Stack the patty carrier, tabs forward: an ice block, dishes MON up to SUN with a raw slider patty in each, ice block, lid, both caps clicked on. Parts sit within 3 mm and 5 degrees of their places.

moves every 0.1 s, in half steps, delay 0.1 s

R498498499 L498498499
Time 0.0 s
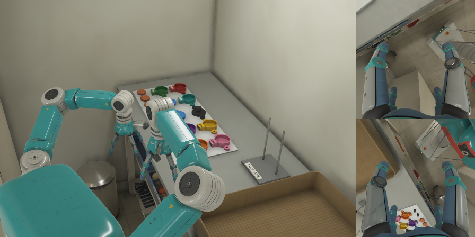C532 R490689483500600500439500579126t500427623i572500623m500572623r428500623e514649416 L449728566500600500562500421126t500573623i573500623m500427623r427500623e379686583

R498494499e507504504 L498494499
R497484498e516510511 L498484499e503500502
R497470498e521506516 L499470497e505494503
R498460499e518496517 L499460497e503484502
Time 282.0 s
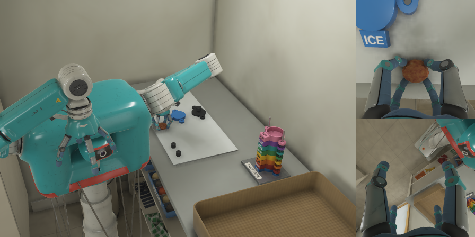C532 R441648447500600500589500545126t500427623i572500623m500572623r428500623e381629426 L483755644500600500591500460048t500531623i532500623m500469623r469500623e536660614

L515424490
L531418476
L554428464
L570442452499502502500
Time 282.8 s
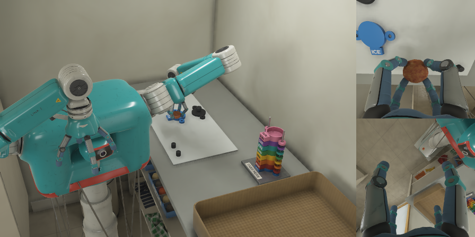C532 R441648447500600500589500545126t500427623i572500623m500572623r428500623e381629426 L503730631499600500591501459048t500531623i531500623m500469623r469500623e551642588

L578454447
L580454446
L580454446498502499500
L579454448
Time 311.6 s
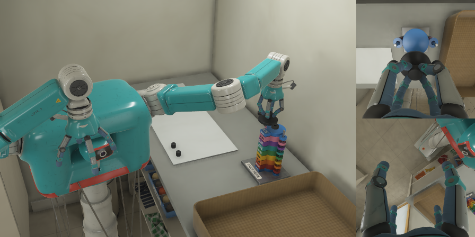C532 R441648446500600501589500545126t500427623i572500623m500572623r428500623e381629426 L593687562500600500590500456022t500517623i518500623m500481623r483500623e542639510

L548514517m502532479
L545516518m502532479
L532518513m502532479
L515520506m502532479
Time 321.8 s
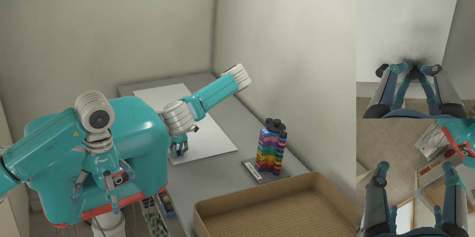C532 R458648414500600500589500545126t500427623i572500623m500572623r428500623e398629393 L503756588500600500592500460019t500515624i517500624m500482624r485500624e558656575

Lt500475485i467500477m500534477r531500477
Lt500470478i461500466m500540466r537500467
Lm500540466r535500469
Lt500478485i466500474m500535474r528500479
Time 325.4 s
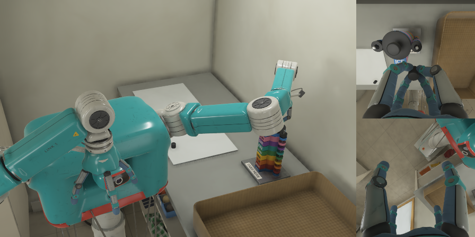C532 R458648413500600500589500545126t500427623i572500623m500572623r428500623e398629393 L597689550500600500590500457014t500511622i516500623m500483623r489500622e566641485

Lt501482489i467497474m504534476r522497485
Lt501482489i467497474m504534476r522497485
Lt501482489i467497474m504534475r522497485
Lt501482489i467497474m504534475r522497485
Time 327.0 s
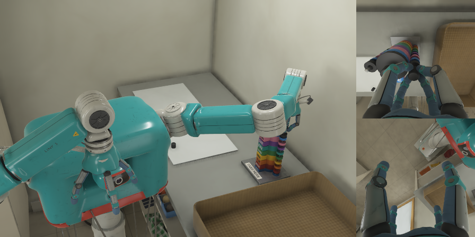C532 R458648413500600501589499545126t500427623i572500623m500572623r428500623e398629393 L607699552500600500590500457014t500511623i516500622m500483623r488500622e570647490

L501522503t502480487i463497469m505537471r525496483
L501516503t502483490i466497473m505534475r521496487
L498518503t502480487i464497469m505537471r525496483
Lt500475481i465500472r532500472
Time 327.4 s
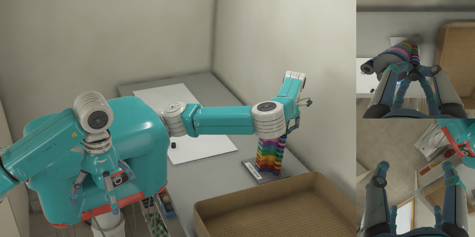C532 R458648413500600501589499545126t500427623i572500623m500572623r428500623e398629393 L607701552501600500590499457014t500511623i515500622m500484622r488500622e570648490

Lt500472478i462500469m500539467r535500468
L500514504t500473479r534500469
Li462500469r534500470e501498503
hold
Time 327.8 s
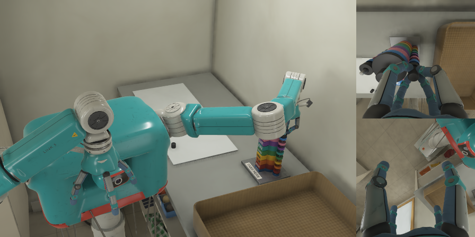C532 R458648413500600501589499545126t500427623i572500623m500572623r428500623e398629393 L607701552500600500590500457013t500510622i516500622m500483622r489500621e570648489

hold
L499520506
L499526506
hold
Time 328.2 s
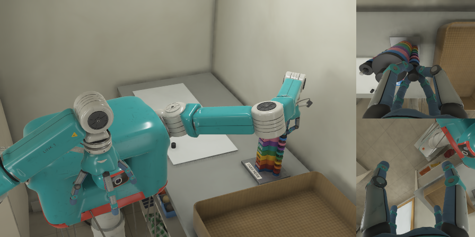C532 R458648413500600501589499545126t500427623i572500623m500572623r428500623e398629393 L607701552501600501590500457013t500510622i516500622m500483622r489500621e570648489

hold
hold
L499518506
L499512506
L499504506
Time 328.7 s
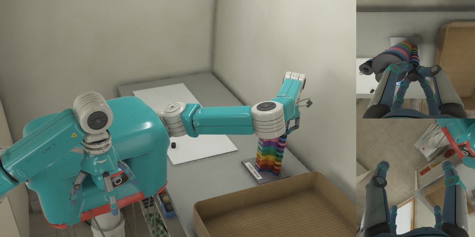C532 R458648413500600501589499545126t500427623i572500623m500572623r428500623e398629393 L607701552501600501590500457013t500510622i516500622m500483622r489500621e570648489

L499498506
L499498506
hold
hold
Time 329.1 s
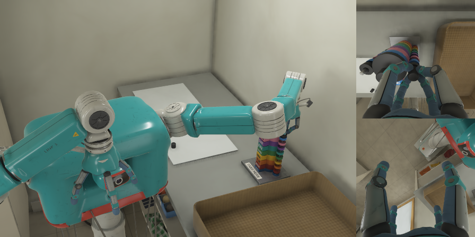C532 R458648413500600501589500545126t500427623i572500623m500572623r428500623e398629393 L607701552500600500590500457013t500510622i516500622m500483622r489500621e570647490

Lt500478485i467500477m500535476r529500478
L499498506t500484490i475500485m500527484r521500486
L499496506t500489494i482500491m500520490r514500492
L500494504t500492496i486500494m500516493r511500494
L500492504t500493497i489500496m500513495r508500496
L500492504t500495498i491500497m500511496r506500497
L500492504t500495498i493500497m500509496r505500497
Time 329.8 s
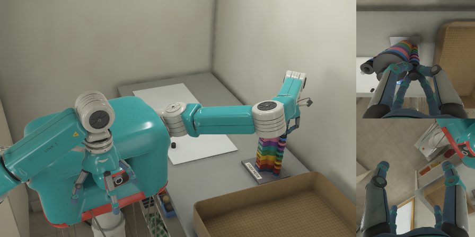C532 R458648413500600500589500545126t500427623i572500623m500572623r428500623e398629393 L607700552500600500590500457016t500512623i516500623m500482624r487500623e570647490

Lt500496498i495500498m500508497r504500498
Lt500496498i496500498m500507497r504500498
Lt500497498m499506497r503500498
Li497500498m499505498
Lt500497499i497500499r503500499
L498488503t500498499i498500499m499504499r502500499
L498468503t500499500i499500500m500501500r501500500
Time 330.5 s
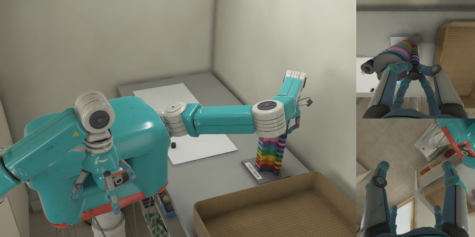C532 R458648413500600500589500545126t500427623i572500623m500572623r428500623e398629393 L607700552500600500590500457018t500513624i518500624m500481624r486500623e570647490

L492446507t500501500i501500500m500499500r499500500
L462446520t500502500i502500500m500498500r498500500
L429462536t500509500i507500500m500493500r493500500
L411480544t500511500i508500500m500493499r490500500e493474505
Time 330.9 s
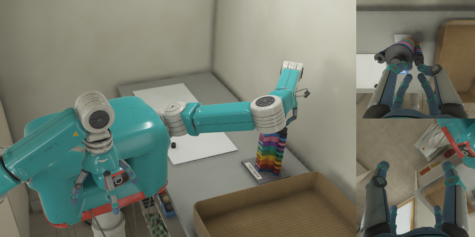C532 R458648413500600500589500545126t500427623i572500623m500572623r428500623e398629393 L599690556500600500590500457024t500516624i519500624m500479624r483500623e569642491

L403492547i505500500m500496499r492500500
L400498547
L402498548500498500500
L404498549
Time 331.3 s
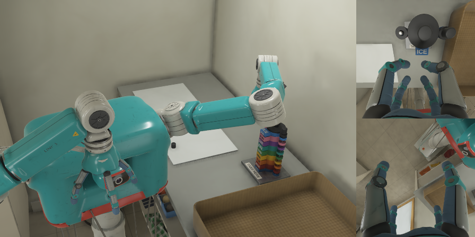C532 R458648413500600500589500545126t500427623i572500623m500572623r428500623e398629393 L581690565500600500590500457036t500525624i524500624m500475623r476500623e569639493

L401498550
L402500548
L405506548
L411528544
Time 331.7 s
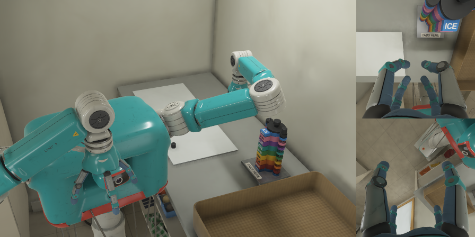C532 R458648413500600501589500545126t500427623i572500623m500572623r428500623e398629393 L559690575500600500591499458036t500525624i524500624m500475623r475500623e570635502

L418552541
L423564540
L426566539502498501500
L427568537
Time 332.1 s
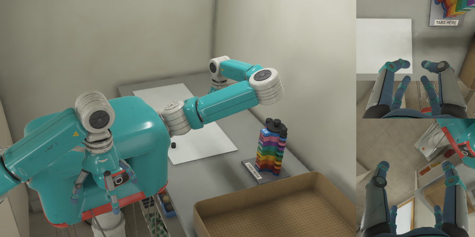C532 R458648413500600501589500545126t500427623i572500623m500572623r428500623e398629393 L542702584500600500591500458036t500525624i524500624m500475623r475500623e573634518

L427570537
L427570537
L428568538
L427568537
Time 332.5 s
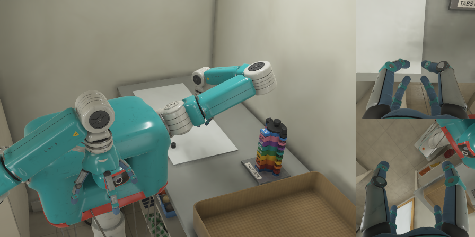C532 R458648414500600501589500545126t500427623i572500623m500572623r428500623e398629393 L526718592500600500591500459036t500525624i524500624m500475623r475500623e572637539

L426568539
L427568537
L429568536
L433562534500498500500
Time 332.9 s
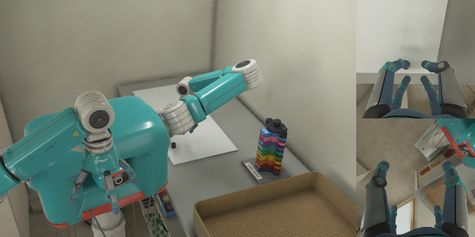C532 R458648414500600501589500545126t500427623i572500623m500572623r428500623e398629393 L508735600500600500591500459036t500525624i524500624m500475623r475500623e563648567

L443552528
L462534518
L481516510
L491504504
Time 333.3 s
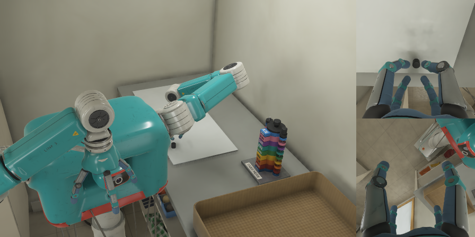C532 R458648414500600500589500545126t500427623i572500623m500572623r428500623e398629393 L499743605500600499591500459036t500525624i524500624m500475623r475500623e556655577

L496500503
hold
hold
hold
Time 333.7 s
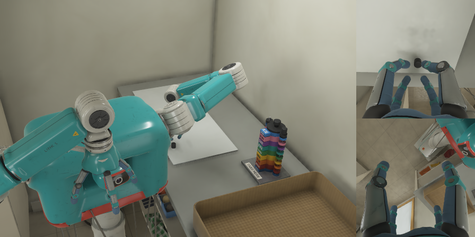C532 R458648414500600500589500545126t500427623i572500623m500572623r428500623e398629393 L498744605500600500591500459036t500525624i524500624m500475623r475500623e556655578

L497516494
L494536490
L495546493
L499546497
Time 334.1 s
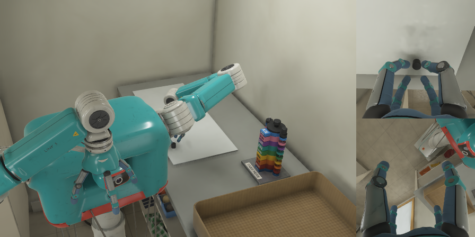C532 R458648414500600500589500545126t500427623i572500623m500572623r428500623e398629393 L498749603500600499591500459036t500525624i524500624m500475623r475500623e555657579

L498532499
L500518500
L500506500503500499500
hold
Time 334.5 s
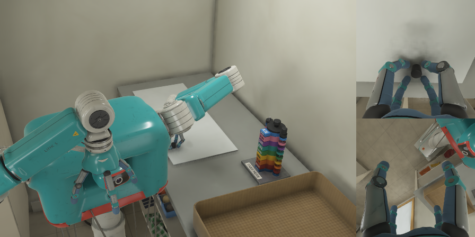C532 R458648414500600500589500545126t500427623i572500623m500572623r428500623e398629393 L498756603500600500591500459036t500525624i524500624m500475623r475500623e553661581

L500498500500500500500
Lt500495500i495500500m500504500r504500500
Lt500494500i494500500m500505500r505500500
Lt500494500i494500500m500505500r505500500
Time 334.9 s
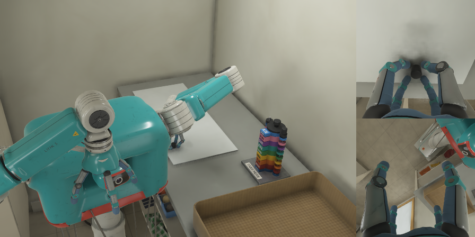C532 R458648414500600500589500545126t500427623i572500623m500572623r428500623e398629393 L498756603500600500591500459030t500521624i521500624m500478623r478500623e553661581

Lt500494500i494500500m500505500r505500500
Lt500494500i494500500m500505500r505500500
Lt500494500i494500500m500506500r505500500
Li493500500m500503500r505500500
